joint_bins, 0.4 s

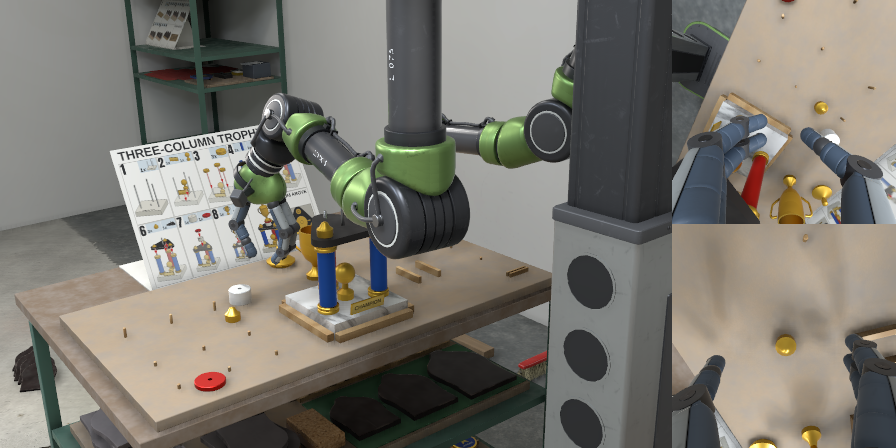R joints -7 12 75 -14 -49 -157, 604 -177 64, 0 1 -100, -98 18 0, 126, tips 0 -75 145, 12 74 147, -12 74 147. L joints -7 -8 115 -22 -73 -145, 464 214 162, -1 -1 -100, 88 47 -1, 36, tips 0 27 145, 12 -26 147, -12 -26 147. Torso joints 781. Base. Camera -659 840 638, 78 -54 -32, -58 -82 -4

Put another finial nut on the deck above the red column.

128 128 128 128 128 128 255 128 128 128 128 128 128 128 128 128 134 156 69 100 132 187 72 128 128 128 128 128 128 128 128 128 128 128 128 128
